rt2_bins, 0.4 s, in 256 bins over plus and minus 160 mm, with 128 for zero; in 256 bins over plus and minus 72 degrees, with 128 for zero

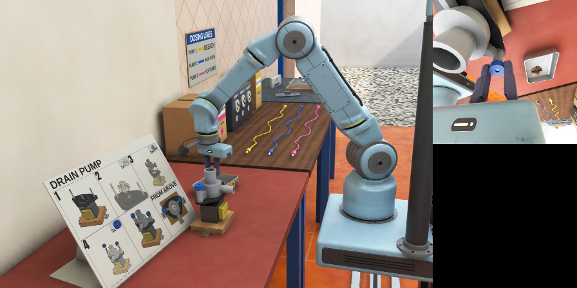R 525 87 152, 1 0 -100, 94 -33 1, 24. Base. Camera 51 1283 643, 33 -89 -30, -94 -33 -5

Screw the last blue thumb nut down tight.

0 124 123 128 129 129 58 255 128 128 128
